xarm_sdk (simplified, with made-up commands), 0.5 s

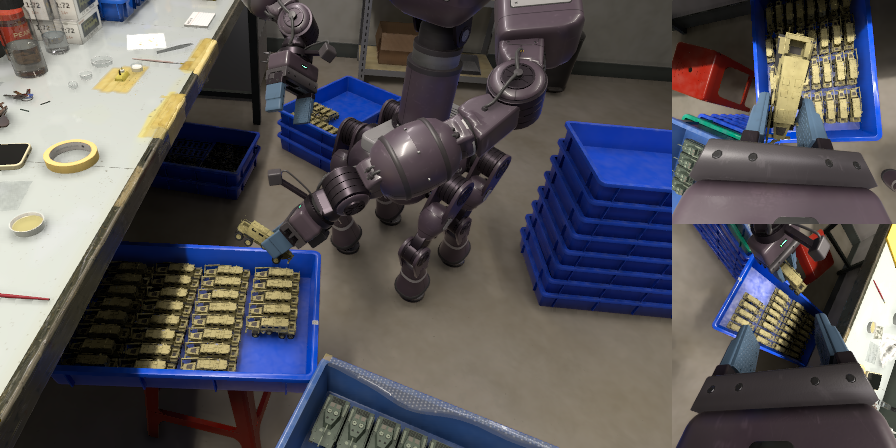R 687 104 907, 55 47 -70, 81 -8 58, 70. L 827 230 732, 56 -45 -70, -80 -52 -30, 35. Camera 1254 757 1369, -57 -50 -65, -71 71 7
right.set_servo_cartesian([687.1, 104.3, 906.9, 140.1, -24.9, 103.7])
right.set_gripper_position(630)
left.set_servo_cartesian([827.1, 230.4, 732.3, -156.4, -40.6, -72.8])
left.set_gripper_position(313)

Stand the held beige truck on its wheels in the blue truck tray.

right.set_servo_cartesian([686.8, 104.4, 895.5, 140.5, -24.8, 103.6])
left.set_servo_cartesian([826.0, 230.6, 719.9, -157.2, -40.5, -71.8])
left.set_gripper_position(280)
